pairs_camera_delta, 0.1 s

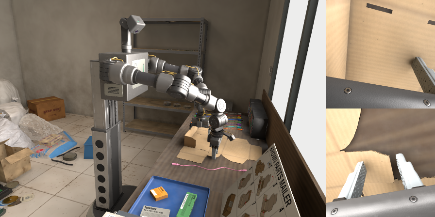R 288 256 1224, 0 93 37, -41 34 -85, 50. L 244 188 1474, -4 97 23, 92 12 -37, 110. Base. Camera 611, 3 -96 -29

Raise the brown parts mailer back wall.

R: position x=+4 y=+5 z=+1 rotation rx=-0.4 ry=+0.0 rz=+0.2 | L: position x=+3 y=+17 z=+4 rotation rx=+0.2 ry=-0.5 rz=+1.5 | base forward=+0 left=+0 turn_left=+0.0
